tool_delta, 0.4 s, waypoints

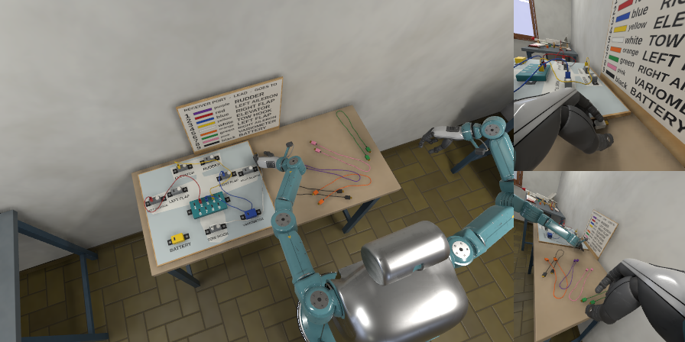R 641 1113 623, -28 95 -14, -85 -18 50, 15, tips 15 26 124, 15 68 125, 6 44 74. L -5 1334 721, -24 64 73, 95 1 30, 16, tips 15 -25 124, 16 -69 125, 7 -44 74. Base. Camera 1356, -2 90 43, 100 2 0

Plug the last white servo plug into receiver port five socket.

R499500500500500500499t500500499i500499500m500500500 L498511501500500500499t500500500i500501500m500500500 B500500500
